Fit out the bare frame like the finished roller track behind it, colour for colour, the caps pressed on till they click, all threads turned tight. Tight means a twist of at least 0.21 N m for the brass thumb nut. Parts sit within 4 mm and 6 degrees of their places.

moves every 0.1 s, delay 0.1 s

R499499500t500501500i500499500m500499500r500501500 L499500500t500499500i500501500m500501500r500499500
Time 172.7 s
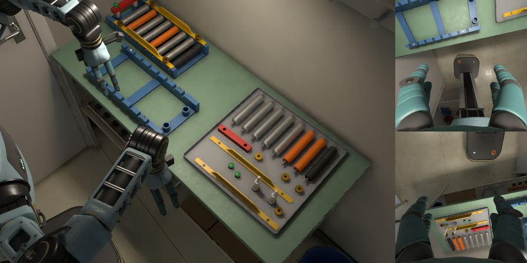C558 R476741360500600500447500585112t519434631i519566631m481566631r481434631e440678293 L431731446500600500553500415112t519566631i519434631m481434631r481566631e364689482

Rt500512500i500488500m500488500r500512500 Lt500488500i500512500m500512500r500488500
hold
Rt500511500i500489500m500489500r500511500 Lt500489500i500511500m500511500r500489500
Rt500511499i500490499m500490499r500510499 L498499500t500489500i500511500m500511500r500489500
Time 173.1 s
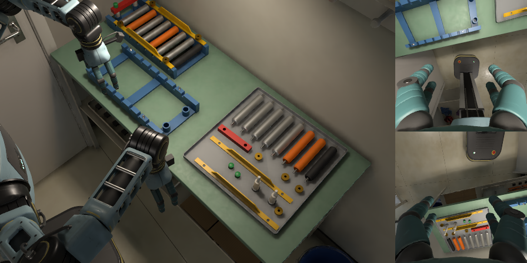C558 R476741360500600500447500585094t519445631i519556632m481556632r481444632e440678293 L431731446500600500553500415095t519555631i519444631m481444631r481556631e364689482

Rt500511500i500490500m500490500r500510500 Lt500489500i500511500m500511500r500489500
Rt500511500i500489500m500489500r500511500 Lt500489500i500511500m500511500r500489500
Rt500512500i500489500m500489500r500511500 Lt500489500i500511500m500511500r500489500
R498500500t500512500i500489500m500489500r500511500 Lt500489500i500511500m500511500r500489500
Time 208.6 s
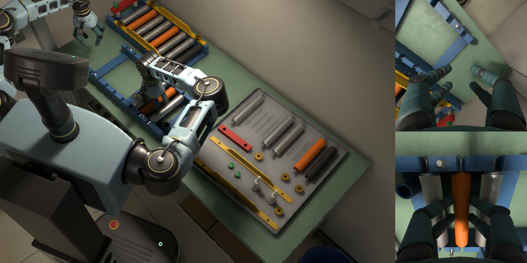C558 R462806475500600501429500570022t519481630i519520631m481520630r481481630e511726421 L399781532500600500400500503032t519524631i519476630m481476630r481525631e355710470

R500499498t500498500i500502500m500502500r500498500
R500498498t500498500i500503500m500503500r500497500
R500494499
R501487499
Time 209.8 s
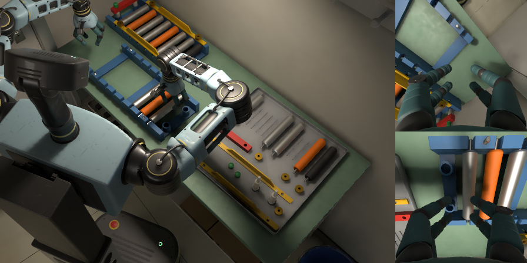C558 R484794469500600501429499570032t519476631i519524631m481524631r481476631e526718411 L399781532500600500400500503032t519524631i519476630m481476631r481525631e356709470

R602501466e541498440
R603501466e534499439
R604500466e526500444
R604500465
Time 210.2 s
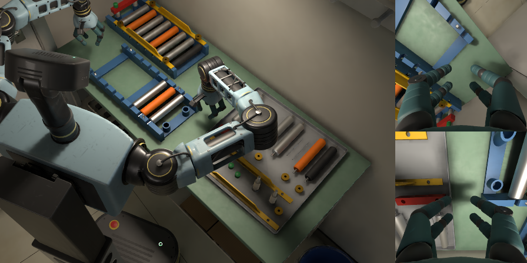C558 R516794459499600501428499569032t519475631i519524631m481524631r481476631e542718392 L399781532500600500400500503032t519524631i519476630m481476630r481525631e356709470

R604500465
R604501465
R603501465499499499500
R601502466e503505485
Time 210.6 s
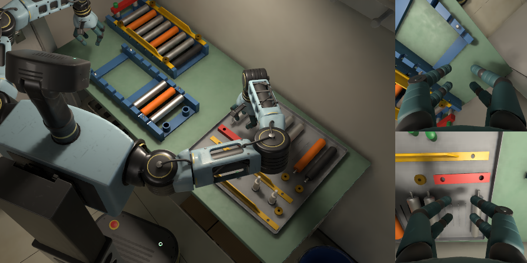C558 R549795449499600501428499569032t519475631i519524631m481524631r481476631e548719375 L399781532500600500400500503032t519524631i519476630m481476631r481525631e356710470

R590506470e501504496
R576513474
R553520481
R532524488
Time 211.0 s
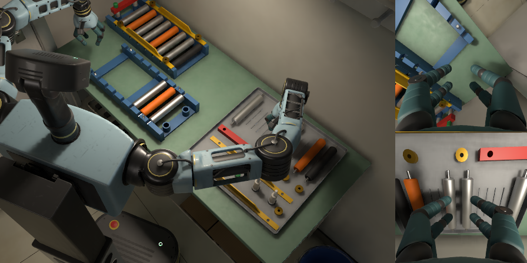C558 R577797440498600500427499569032t519475631i519524631m481524631r481476631e548721371 L400781532500600500400500503032t519524631i519476630m481476631r481525631e356709470

R515521494
R505515497
hold
hold
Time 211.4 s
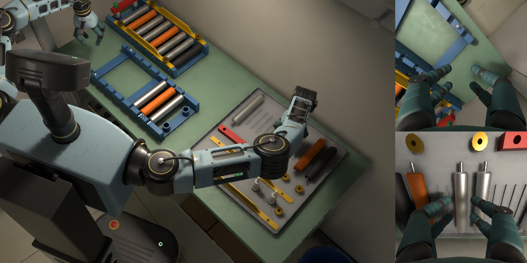C558 R583804438499600500427499569032t519475631i519524631m481524631r481476631e548724374 L400781532500600500400500503032t519524631i519476630m481476630r481525631e356709470

hold
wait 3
R499499500
R498499500
hold
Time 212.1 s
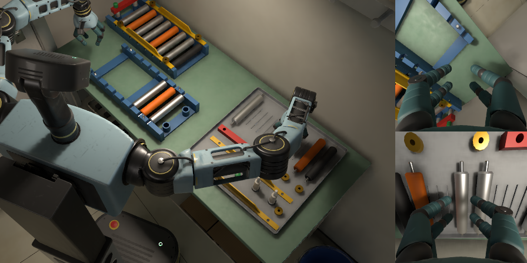C558 R583804438500600500427500569032t519475631i519524631m481524631r481476631e548724374 L400781532500600500400500503032t519524631i519476630m481476630r481525631e356709470

hold
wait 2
R499502500
R499510500
R498518500
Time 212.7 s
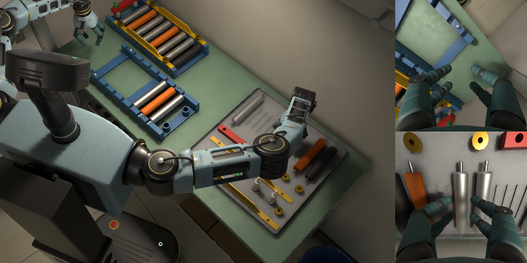C558 R582804438500600500427500569032t519475631i519524631m481524631r481476631e548724374 L400781532500600500400500503032t519524631i519476630m481476630r481525631e356709470

R498522499
R498521500t500506500i500494500m500496501r500504501
R499515499
Rm500495500r500504500
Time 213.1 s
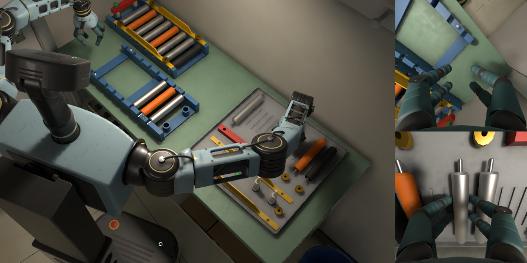C558 R582811439500600500427500569027t519478631i519522631m481523631r481477631e547727376 L400781532500600500400500503032t519524631i519476630m481476630r481525631e356709470

R499503499t500506498i500491498m500492498r500508498
Rt500518492i500474488m500475489r500525489
Rt500527486i500461476m500462478r500537478
Rt500527486i500459475m500461477r500537478
